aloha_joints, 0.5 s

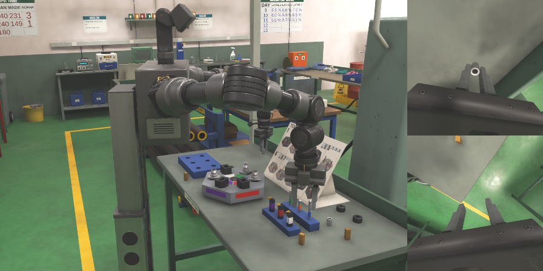R joints 115 58 -130 106 -68 7 -112, 470 -450 233, 0 0 -100, 92 -38 0, 44. L joints 84 51 -125 57 -53 17 -127, 525 593 71, 0 0 -100, 75 66 0, 19. Torso joints 899. Base. Camera 166 -1514 751, 1 96 -27, 100 -2 -2
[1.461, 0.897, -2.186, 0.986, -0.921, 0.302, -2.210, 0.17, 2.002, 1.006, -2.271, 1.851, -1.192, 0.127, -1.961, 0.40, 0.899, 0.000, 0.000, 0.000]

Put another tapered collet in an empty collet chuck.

[1.545, 0.972, -2.052, 1.535, -1.068, 0.002, -2.003, 0.00, 2.002, 1.007, -2.272, 1.851, -1.191, 0.125, -1.962, 0.40, 0.899, 0.000, 0.000, 0.000]
